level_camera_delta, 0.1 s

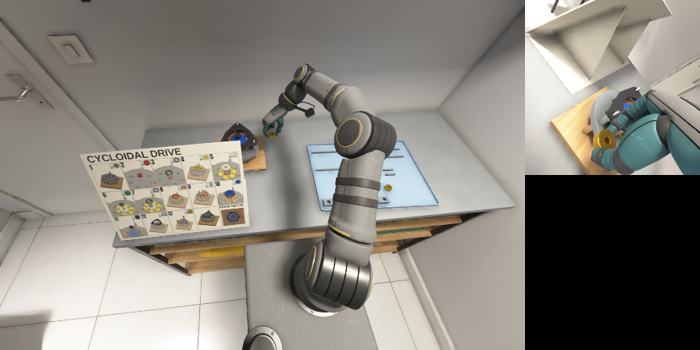R 35 547 539, 0 100 0, -96 0 -28, 11, tips 13 23 104, 13 55 105, 6 37 53. Base. Head -6 57. Camera 690, 0 83 55, 100 0 0

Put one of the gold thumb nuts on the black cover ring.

R431483500500483500489t501515496i503486496m500500500 B500500500
